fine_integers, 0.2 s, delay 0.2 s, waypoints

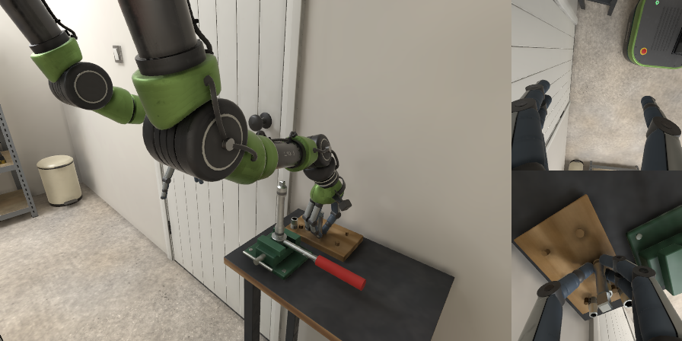R 550 -254 39, -5 3 -100, -89 46 6, 9, tips 0 -12 146, 12 12 147, -12 14 147. L 477 221 44, 0 0 -100, -100 0 0, 126, tips 0 75 145, 12 -74 147, -12 -74 147. Base. Camera -61 -494 485, 73 55 -40, 61 -80 1
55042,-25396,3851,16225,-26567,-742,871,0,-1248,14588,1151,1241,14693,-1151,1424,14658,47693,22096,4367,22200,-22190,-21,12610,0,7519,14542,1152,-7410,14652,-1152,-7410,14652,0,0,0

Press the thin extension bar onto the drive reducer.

55045,-25339,3915,16225,-26569,-742,0,0,220,13830,1151,76,14189,-1151,267,14206,47706,22102,4375,22205,-22195,-10,12610,0,7519,14542,1152,-7410,14652,-1152,-7410,14652,2,26,3
